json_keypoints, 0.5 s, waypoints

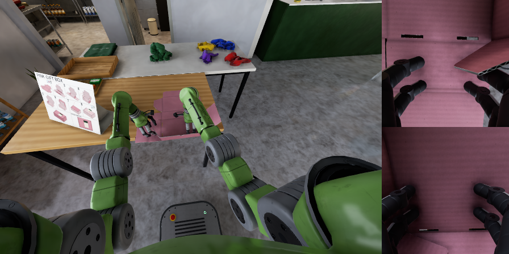R 586 -62 817, 0 -1 -100, 100 2 0, 75, tips 18 -46 147, 18 45 146, -18 48 147, -18 -46 146. L 585 173 830, 0 -32 -95, -100 -3 1, 58, tips 18 39 147, 18 -35 146, -18 -35 146, -18 35 147. Base. Camera 102 -8 1470, 59 -7 -80, -12 -99 0
{"right": {"points": [585.7, -61.3, 937.4, 538.5, -63.0, 817.2, 633.9, -60.9, 817.6], "thumb": [18.4, -46.4, 146.6], "index": [18.4, 45.0, 146.4], "middle": [-18.4, 47.9, 146.7], "ring": [-18.4, -46.4, 146.4]}, "left": {"points": [585.6, 211.3, 943.9, 546.3, 171.5, 830.9, 623.9, 173.6, 829.8], "thumb": [18.2, 38.5, 146.9], "index": [18.4, -35.2, 146.5], "middle": [-18.4, -34.6, 146.3], "ring": [-18.4, 35.1, 146.6]}, "base": [0.0, 0.0, 0.000]}

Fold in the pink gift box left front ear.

{"right": {"points": [583.6, -62.1, 922.1, 531.3, -63.4, 802.2, 635.3, -61.0, 802.0], "thumb": [18.4, -45.8, 146.8], "index": [18.4, 53.6, 146.6], "middle": [-18.4, 44.2, 146.6], "ring": [-18.4, -46.0, 146.5]}, "left": {"points": [587.8, 153.7, 940.5, 551.3, 102.3, 831.6, 626.9, 103.7, 831.9], "thumb": [18.2, 36.3, 146.9], "index": [18.4, -35.8, 146.5], "middle": [-18.4, -35.2, 146.4], "ring": [-18.4, 35.6, 146.7]}}
